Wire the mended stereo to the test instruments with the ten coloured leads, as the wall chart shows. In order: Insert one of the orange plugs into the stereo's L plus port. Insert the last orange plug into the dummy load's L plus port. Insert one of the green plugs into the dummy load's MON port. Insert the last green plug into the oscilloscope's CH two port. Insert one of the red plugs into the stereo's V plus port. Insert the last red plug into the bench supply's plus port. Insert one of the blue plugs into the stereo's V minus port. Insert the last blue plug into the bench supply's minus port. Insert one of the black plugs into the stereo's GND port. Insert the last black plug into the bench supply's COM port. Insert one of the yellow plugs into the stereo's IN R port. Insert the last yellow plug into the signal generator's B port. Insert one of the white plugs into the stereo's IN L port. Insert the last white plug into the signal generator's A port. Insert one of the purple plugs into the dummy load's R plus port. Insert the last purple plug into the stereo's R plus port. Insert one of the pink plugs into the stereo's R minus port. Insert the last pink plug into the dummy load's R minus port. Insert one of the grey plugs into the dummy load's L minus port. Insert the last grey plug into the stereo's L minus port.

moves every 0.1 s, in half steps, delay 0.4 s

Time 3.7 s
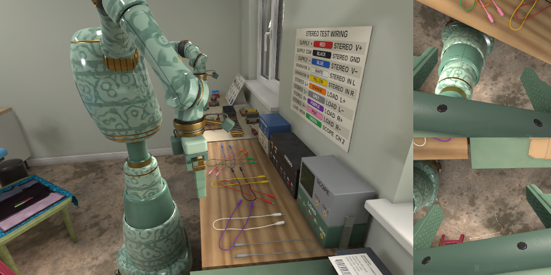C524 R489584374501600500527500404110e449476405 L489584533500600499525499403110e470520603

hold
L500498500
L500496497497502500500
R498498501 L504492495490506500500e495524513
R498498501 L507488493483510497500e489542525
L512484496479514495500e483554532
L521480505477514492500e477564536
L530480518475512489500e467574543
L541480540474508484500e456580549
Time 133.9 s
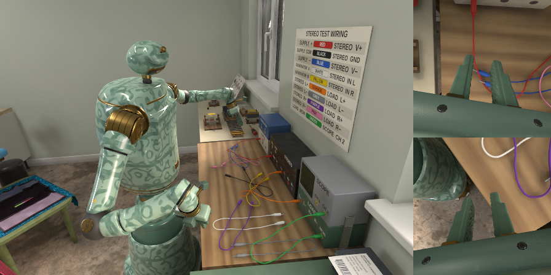C524 R485657414513591538594500467022e408629391 L548639607541591494486500401023e456594630

hold
hold
R498500501 L498500501
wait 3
B500501503
B501503510
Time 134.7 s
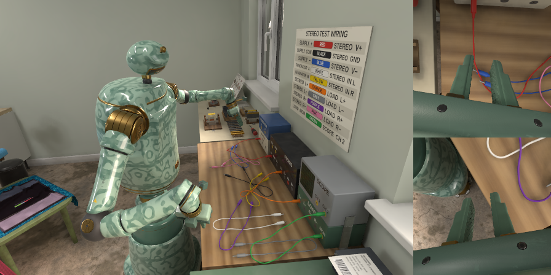C524 R484657414511591539596500473022e409628390 L548639607541591494486500401023e456594630

B502507521
B502511533
B503515544
B503518554
B504521562
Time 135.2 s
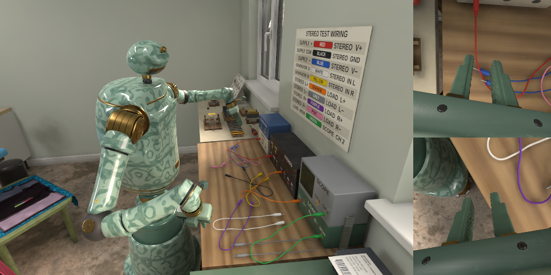C524 R486657416510591539597500475022e413628391 L546639610541591495488500401023e453594632

B504523568
B504524573
B504525577
B505526578
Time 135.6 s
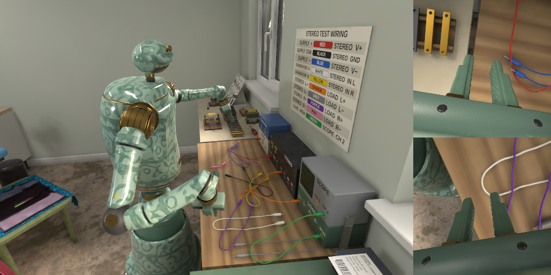C524 R497657430505591540599500487022e426628396 L534639630541591500500500400023e440594640

B505526578
B504526577
B504525574
B504523568
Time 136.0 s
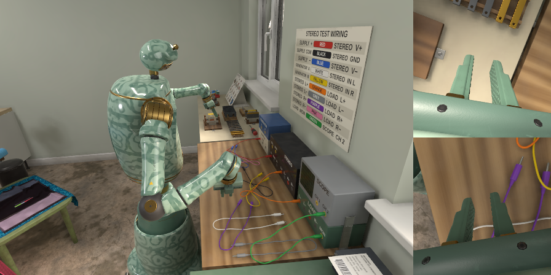C524 R513657459496591540600500508022e451628410 L506639662540591509522500402023e412594651

B504520560
L500498497 B503517552
B503514543
B502511533
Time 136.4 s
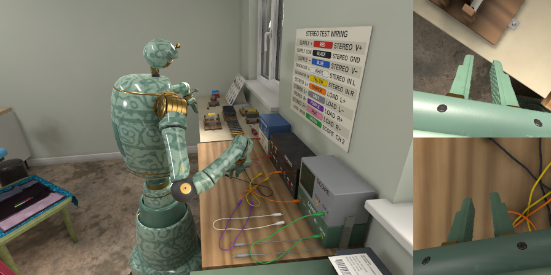C524 R523657493487591538595500531022e474628431 L469639689537591518544500410023e380594656

B502507522
B501503510
hold
hold
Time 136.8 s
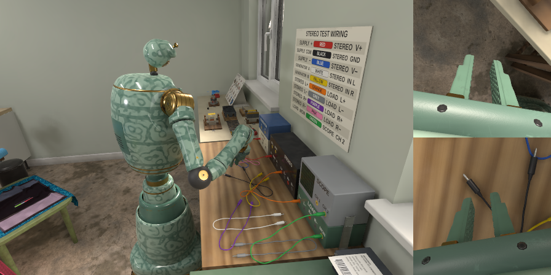C524 R525657517481591536589500546022e487628448 L440639702534591523557500418023e357594656

hold
hold
R502500520500506500500
R507500541500512500500
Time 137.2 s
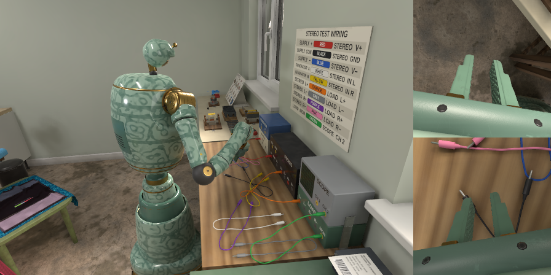C524 R525657523480591535587500549022e489628452 L433639704533591525561500421023e352594655

R512500568500518500500
R514500588500526500500e534528564
R517500599500528500500e531532578
R516500602500528500500e527530586
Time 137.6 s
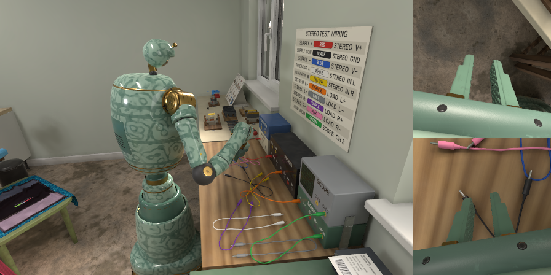C524 R525657525480591536588500548022e490628453 L433639704533591525561500421023e352594655

R517498603500530500500e522526590
R517498603500530497500e518524593
R517500603500530497500e512520595
R517500603502530499500e507514599
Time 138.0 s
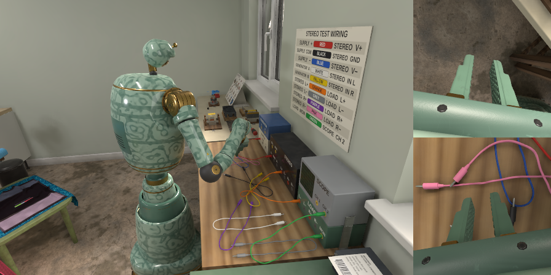C524 R528657542486591538595501532022e497634466 L433639704533591525561500421023e352594655

R517498603502530499500e502508599
R516498602502530499500e499502599
R516500602502530499500e498496597
R518502600500530500500
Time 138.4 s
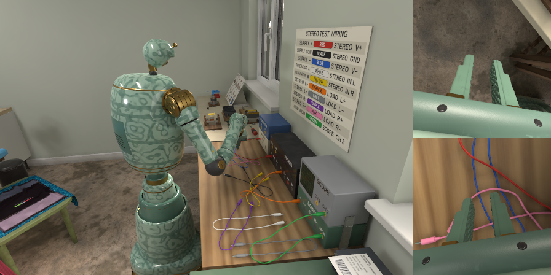C524 R532657564495592540599500511022e502638486 L433639704533591525561500421023e352594655

R516508592499528498500
R513518577500522497500
R507528547502514499500
R504532519502506499500
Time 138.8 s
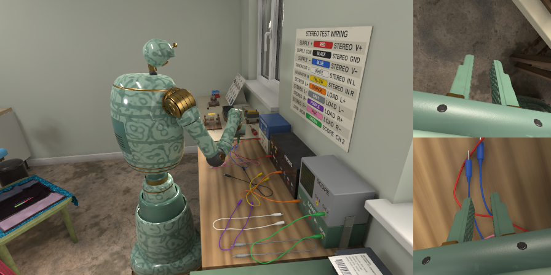C524 R536657587504591540599501489022e502639507 L433639704533591525561500421023e352594655

R502522503
hold
hold
hold
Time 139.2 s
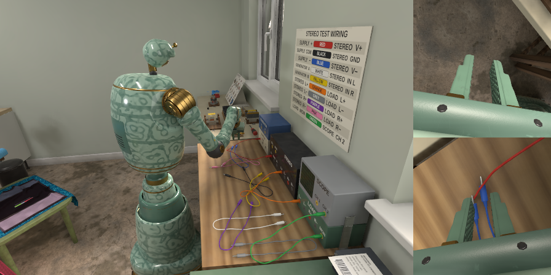C524 R538661603510592538596500473022e502636520 L433639704533591525561500421023e352594655

R483510490504504499500
R468520479506506498500
R463522475508506497500
R468518479508506497500
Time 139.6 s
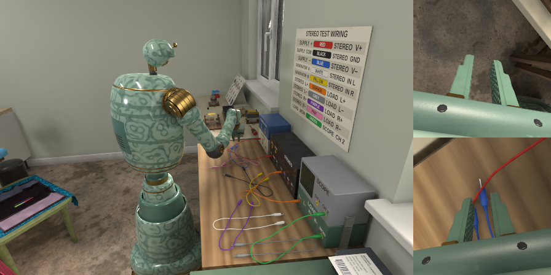C524 R539664603511591539596500473022e502636520 L433639704533591525561500421023e352594655

R481512487
hold
hold
hold
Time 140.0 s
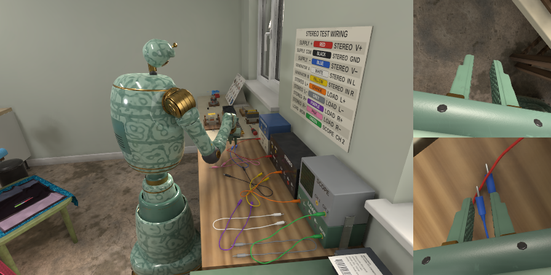C524 R532668599515589543595500468022e495641512 L433639704533591525561500421023e352594655

R501506502503500500495
R502516503504500499500
R501524502
R500526500
R500518500
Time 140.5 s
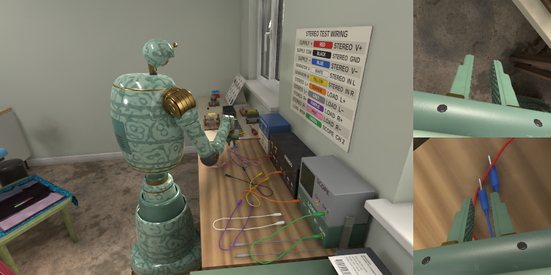C524 R531669598515589543595500468022e495641511 L433639704533591525561500421023e352594655

hold
hold
R502500499500502500482
hold
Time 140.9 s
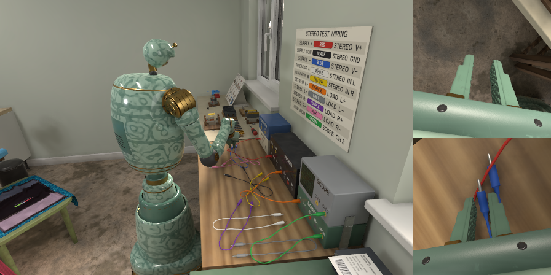C524 R531674599515588545595500468017e494642509 L433639704533591525561500421023e352594655

hold
hold
hold
hold
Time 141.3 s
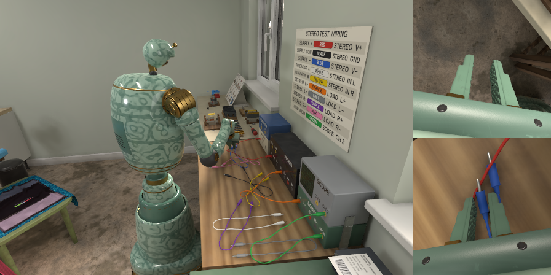C524 R531674599515588545595500467011e494642509 L433639704533591525561500421023e352594655

R500480497500506500500
R500458493500514500500
R505442479500522500500
R516438464500530500500
R532458438498534501500
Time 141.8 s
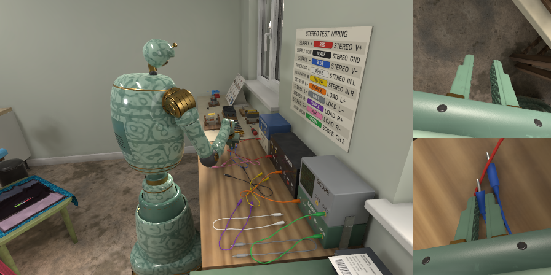C524 R531674599516588545594500467010e494642509 L433639704533591525561500421023e352594655

R544484417497536502500
R551496407496536501500
R553500403496536501500
R553500403497536502500
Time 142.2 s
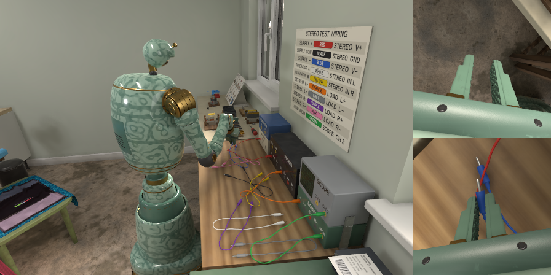C524 R533663594522588542588500453010e491643511 L433639704533591525561500421023e352594655

R553500403497538502500
R553500403497538502500
R551500402497536502500
R551500402497536502500
